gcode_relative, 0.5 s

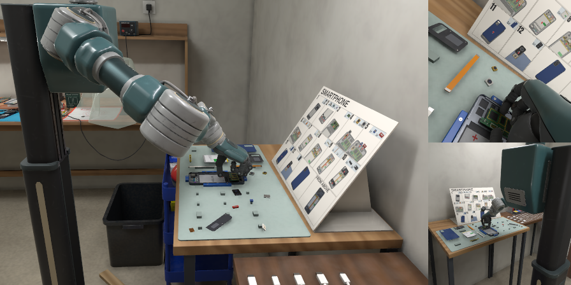R 454 -51 861, 1 5 -100, 100 0 1, 13, tips 18 27 107, 18 66 108, 7 45 64, -10 42 57, -22 42 52. Base. Camera 308 -979 1306, 9 94 -33, 100 -8 2

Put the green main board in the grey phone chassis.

G91 G1 X0.1 Y0.0 Z-5.8 A1.6 B0.2 C0.0 S0.0
